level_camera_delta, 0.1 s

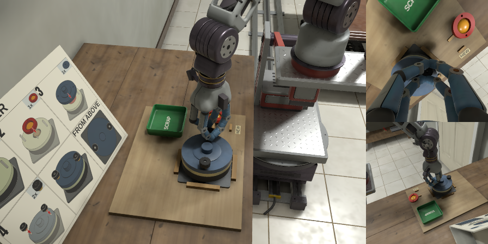R 63 629 661, 1 100 0, 82 -1 57, 0, tips 19 0 144, 18 8 146, -18 2 143, -18 -6 147. Base. Camera 720, 0 67 74, 100 0 0

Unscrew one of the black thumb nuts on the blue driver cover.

R500500500500500500500t499532475i500451456m500456460r500550453 B500500500
